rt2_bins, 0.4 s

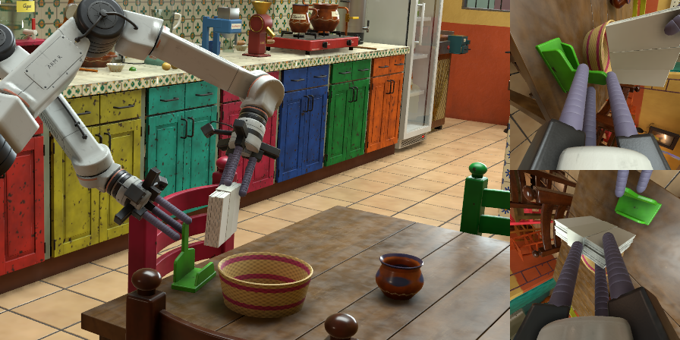R 495 -529 995, -63 -14 -76, 13 95 -29, 38. L 438 -444 897, 21 -86 -46, 11 -45 89, 33. Camera -951 -1524 1448, 82 53 -23, 55 -83 5

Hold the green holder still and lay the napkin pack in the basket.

0 129 99 125 165 144 164 175 128 128 128 128 128 128 188
